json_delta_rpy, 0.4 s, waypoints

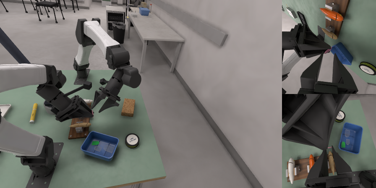R 203 -132 107, 59 -8 -81, 11 -98 17, 18. L 225 -117 122, -49 -59 -64, 81 -3 -59, 32. Camera 325 -536 567, 14 75 -64, 99 -9 11

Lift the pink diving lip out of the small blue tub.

{"right": {"position": {"x": 1.2, "y": 2.6, "z": -1.7}, "rotation": {"roll": -0.3, "pitch": 0.1, "yaw": 0.4}, "grip": 0.22}}
